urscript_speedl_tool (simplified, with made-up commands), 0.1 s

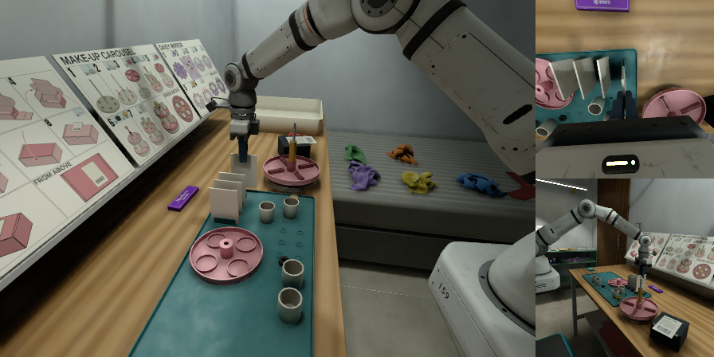R -63 338 712, 0 100 0, 12 0 99, 3. Camera 483, 1 50 87, 100 -2 0

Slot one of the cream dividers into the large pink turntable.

speedl(in_tool([-0.223, 0.033, -0.060, -0.04, 0.05, -0.43]), a=5)
rq_move(255)
